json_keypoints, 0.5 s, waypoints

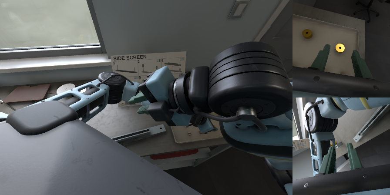R 313 138 328, -1 74 -67, 0 -67 -74, 26. L 550 -123 66, 46 -62 -64, -81 -59 -1, 48. Base. Head 29 49. Camera 171 37 555, 58 31 -75, 48 -88 0
{"right": {"points": [313.9, 49.0, 407.7, 312.9, 153.6, 344.7, 312.8, 122.8, 310.4]}, "left": {"points": [494.8, -48.9, 143.0, 522.1, -143.1, 65.9, 577.1, -102.9, 66.3]}, "base": [0.0, 0.0, 0.000], "head": [0.498, 0.851]}

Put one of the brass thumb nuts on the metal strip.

{"left": {"points": [512.1, -74.9, 98.8, 539.5, -169.0, 21.7, 594.4, -128.8, 22.1]}, "base": [-0.3, 0.0, 0.000]}
